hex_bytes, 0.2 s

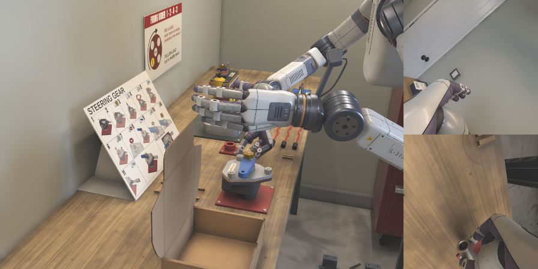R 150 662 1371, -71 59 -38, 69 71 -18, 9, tips 16 29 124, 16 62 126, 6 44 63, -10 42 56, -22 41 51. L 41 267 839, -76 -3 65, 64 9 76, 96, tips 15 12 123, 21 -106 124, 4 -106 125, -13 -107 122, -28 -104 102. Base. Camera 725, 1 39 92, 100 -2 0

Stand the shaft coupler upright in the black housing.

77E7FD85B800800800FFF800800800800800800800800800800800800800800800800800800800800800000800800800800800800800800800800800800800800800800800800
